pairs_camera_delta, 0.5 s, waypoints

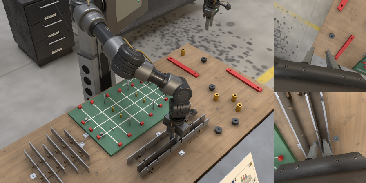R 165 210 1379, -1 73 68, 67 51 -54, 18. L 410 -377 1777, -1 74 67, -56 56 -62, 40. Base. Camera 1124, 1 -74 -68

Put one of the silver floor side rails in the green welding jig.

R: position x=-1 y=-4 z=-4 grip=-18 | L: position x=+0 y=+0 z=+0 | base forward=+0 left=+0 turn_left=+0.0
